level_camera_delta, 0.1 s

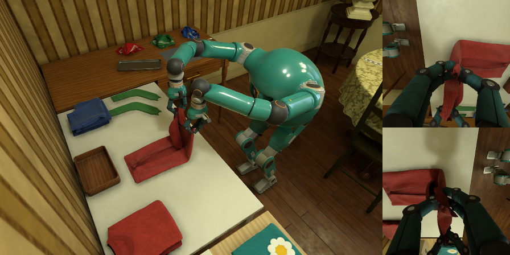R -67 788 895, 2 100 -9, 85 3 52, 0, tips 0 -12 145, 12 0 146, -12 1 147. L 13 790 782, -7 100 6, -85 -3 -52, 0, tips 0 24 143, 12 8 142, -12 9 142. Base. Camera 958, 0 71 71, 100 1 0

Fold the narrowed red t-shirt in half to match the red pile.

R509499505500500500500t500529483i500477486m500477485 L509500505500500500500t500479492i500513491m500513491 B508500500
